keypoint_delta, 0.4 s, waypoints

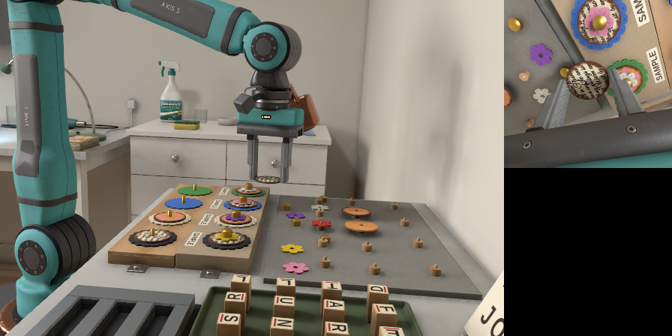R 37 193 870, 1 100 0, -93 1 36, 49. Camera 264, 1 21 98, 100 -3 0

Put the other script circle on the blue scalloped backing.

R388503475494500503503500499
